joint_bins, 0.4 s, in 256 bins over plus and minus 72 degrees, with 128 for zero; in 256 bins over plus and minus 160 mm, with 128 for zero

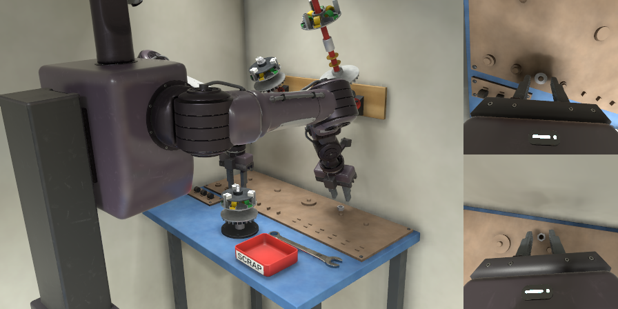R joints 88 14 -117 57 -45 -6 -49, 709 -102 905, 46 5 -88, 11 -99 0, 33. L joints 97 23 -132 65 -56 21 -36, 597 232 886, 0 1 -100, 14 -99 -1, 42. Torso joints 790. Base. Camera -411 -786 1472, 66 68 -31, 70 -71 -5

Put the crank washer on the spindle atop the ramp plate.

128 128 128 128 128 128 128 77 125 128 130 126 127 126 126 98 127 128 128 128
